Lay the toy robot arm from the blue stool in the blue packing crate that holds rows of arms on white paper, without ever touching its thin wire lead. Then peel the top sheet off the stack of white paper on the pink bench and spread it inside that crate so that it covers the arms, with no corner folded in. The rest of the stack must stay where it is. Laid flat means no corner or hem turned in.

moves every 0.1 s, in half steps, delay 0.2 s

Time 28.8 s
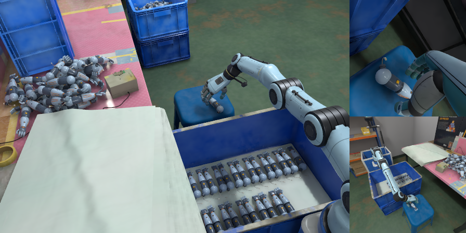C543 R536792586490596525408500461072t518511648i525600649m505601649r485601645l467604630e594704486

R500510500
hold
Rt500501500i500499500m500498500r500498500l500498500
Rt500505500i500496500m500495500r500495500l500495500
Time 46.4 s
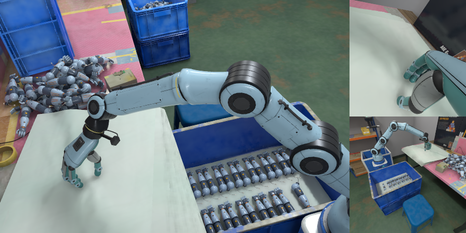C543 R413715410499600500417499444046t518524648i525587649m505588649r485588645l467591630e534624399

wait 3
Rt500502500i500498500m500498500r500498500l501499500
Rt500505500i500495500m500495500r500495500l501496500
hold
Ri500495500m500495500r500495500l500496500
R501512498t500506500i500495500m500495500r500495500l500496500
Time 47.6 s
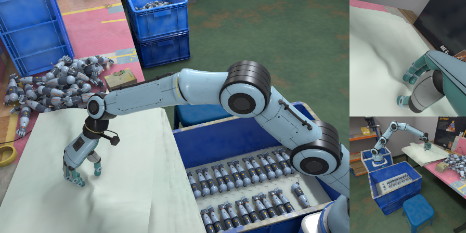C543 R413715410500600500417500444038t518525649i525579649m505582649r485580645l467584630e534624399

Rt500510499i500495500m500494500r500495500l500495500
R500510500t500510499i500494500m500494499r500495500l500494500
Rt500509499i500494500m500493499r500495500l500494500
Rt500509499i500494500m500493499r500495500l500494500
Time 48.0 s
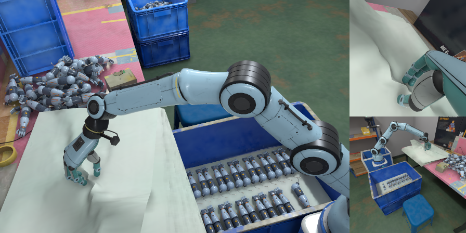C543 R413715410500600500417500444029t518528649i525573649m504576650r485574645l467578630e534624399

Rt500509499i500493499m500495500r500495500l500494500
Rt500502499i500499499m500495500r500495500l500494500
R503510499m500495500r500495500l500494500
Rt500499500m500495500r500494500l500494500
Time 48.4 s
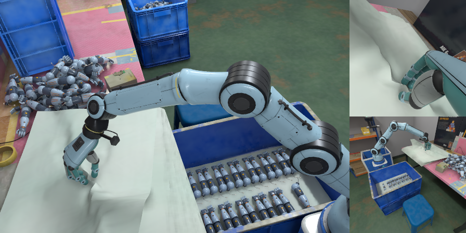C543 R413715410499600500417499444015t518536648i525568650m504568649r485567645l467571630e534624399

Rm500495500r500494500l500494500
R502510501m500494499r500494499l500495500
Ri500501500m501494499
Rt500504499m501499499r501499499l501501499
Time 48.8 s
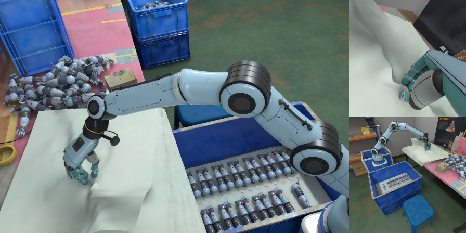C543 R413715410499600500417499444013t518536648i525568649m504564650r485562646l467563630e534624399

Rt501519495i499492498m501495498
Rt503534487i499484494m501491495l500501500
Rt505544480i499479491m501487493
R503510499i499481491r500498500l500499500
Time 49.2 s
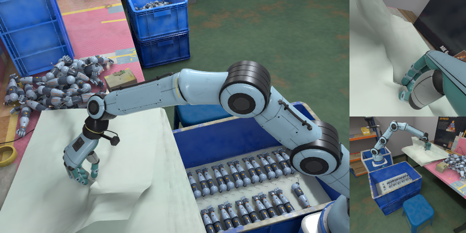C543 R413715410499600500417499444010t518537648i525567649m505562649r485561645l468562630e534624399

Rr501494497
Rt504535483i496482492m500488495l500498500
Rr501494497
Ri498481492m501488495
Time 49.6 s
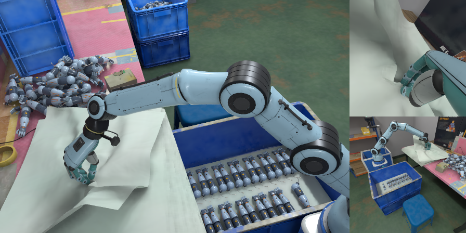C543 R413715410499600500417499444000t519547645i527563647m506560648r485561645l467561630e534624399

Rt506535482i501479491m502488494r500498499
Rm501487494
Rt503536482
Ri493481491
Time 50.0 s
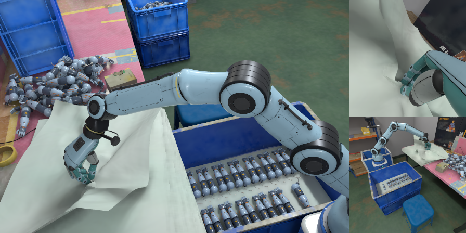C543 R413715410499600500417499444000t520547646i529563648m507559649r486558644l467560630e534624399

Rt504537481m503488494
Rt504537481i494479490
Ri498477489
hold
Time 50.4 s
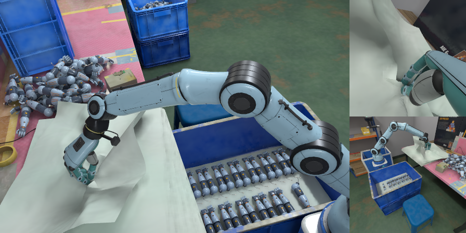C543 R413715410499600500417499444000t518549646i525564649m503557648r486556643l467560630e534624399

hold
hold
hold
hold
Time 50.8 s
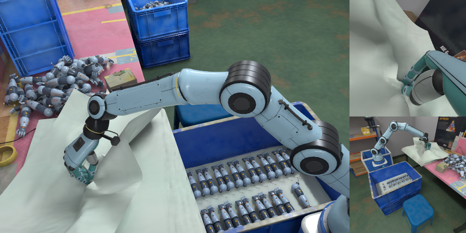C543 R413715410499600499417499444000t517549646i524564649m503556648r486555642l467560630e535624399

hold
hold
hold
hold
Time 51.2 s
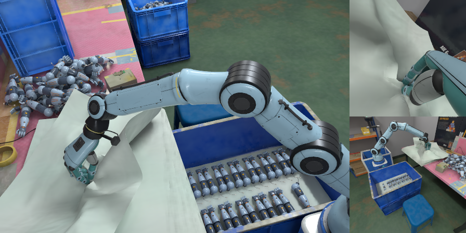C543 R413715410499600499417499444000t517549646i524564649m503556648r486555642l467560630e535624399

hold
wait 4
R502494501
R502486501
R503464502i499476489
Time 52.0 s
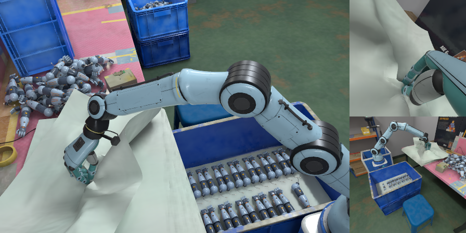C543 R413715410499600499417499444000t517549646i524564649m503556649r486555642l467560630e535624399

R505442503
R508426502
R508424502
R508426502t505537481
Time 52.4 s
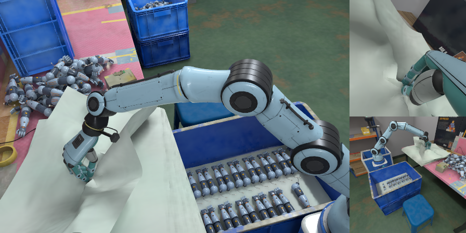C543 R414710410499600500417499444000t518549646i525564649m503557649r486555642l467560630e536622398

R506426501
R506436501
R504454500i497476489
R502474501
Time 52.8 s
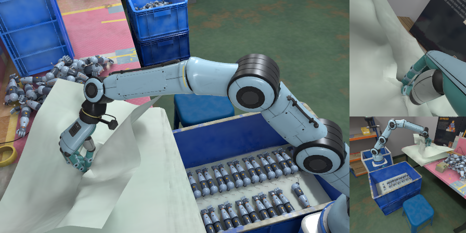C543 R415698411499600500417499444000t518549646i526564649m502557649r486556642l467560630e539619398

hold
Rt505537480i496476489
hold
hold
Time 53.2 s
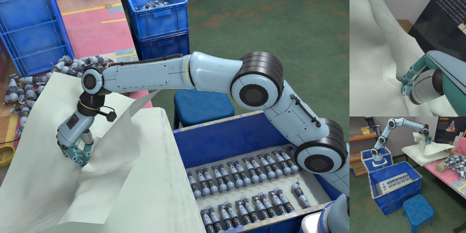C543 R416691411499600500417499444000t519549646i527563649m502557649r486556643l467560630e540617397

Ri497475488
hold
hold
hold
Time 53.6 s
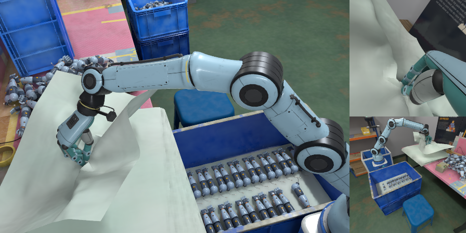C543 R416692411500600500417499444000t518549646i525563650m502557649r486556642l467560630e540617397

hold
hold
hold
hold
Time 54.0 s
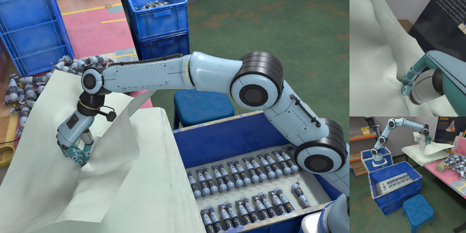C543 R416692411500600500417499444000t518549646i525563650m502557649r486556642l467560630e540617397

hold
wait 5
R508490502
R518478505
R535458511500504500500
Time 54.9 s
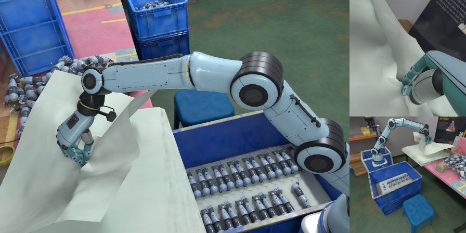C543 R416692411500600500417499444000t518549646i525563650m502557649r486556642l467560630e540617397

R552440518500508500500
R571428524500512500500
R587426528500514500500
R603430533500520500500
